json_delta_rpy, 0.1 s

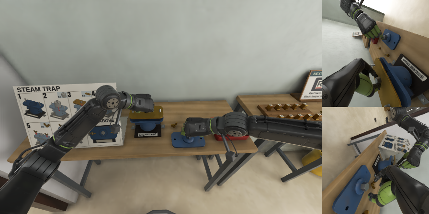R 450 -148 72, 56 1 -83, -1 100 0, 22, tips 15 21 124, 16 73 125, 6 43 74, -10 40 66, -21 39 59. L 537 49 136, 60 -1 -80, 2 100 0, 6, tips 15 -31 124, 16 -59 125, 7 -45 63, -10 -43 56, -22 -41 51. Base. Head -2 43. Camera 106 -4 559, 73 -3 -68, -4 -100 0

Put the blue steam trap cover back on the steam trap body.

{"right": {"grip": 0.24}, "left": {"position": {"x": -0.4, "y": 0.1, "z": -4.4}, "rotation": {"roll": -0.2, "pitch": -0.1, "yaw": 0.1}, "grip": 0.00}}
